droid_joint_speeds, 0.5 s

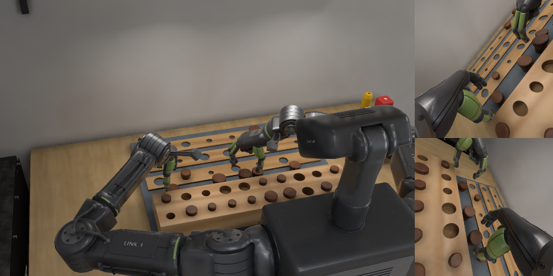R joints 82 29 -81 99 -110 60 -158, 508 6 99, 1 2 -100, 64 77 2, 59, tips 15 10 124, 24 84 125, 7 84 125, -10 41 66, -21 40 59. L joints 66 62 -60 113 65 -67 28, 508 243 110, 4 -1 -100, -93 36 -4, 59, tips 15 -9 124, 24 -83 125, 6 -83 126, -10 -40 66, -21 -40 59. Torso joints 402. Base. Camera -486 434 1035, 75 -23 -61, -27 -96 3

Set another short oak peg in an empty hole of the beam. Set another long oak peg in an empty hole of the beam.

[-0.02, 0.00, -0.01, -0.02, -0.01, -0.03, -0.03, 0.38, 0.000, 0.000, 0.000, 0.000, 0.000, 0.000, 0.000, 0.000, 0.000, 0.000, 0.000, 0.000, 0.000, 0.000, 0.000, -0.01, -0.07, -0.11, -0.31, 0.48, 0.25, -0.94, 0.38, 0.000, 0.000, 0.000, 0.000, 0.000, 0.000, 0.000, 0.000, 0.000, 0.000, 0.000, 0.000, 0.000, 0.000, 0.000, -0.002, 0.000, 0.000, 0.000]
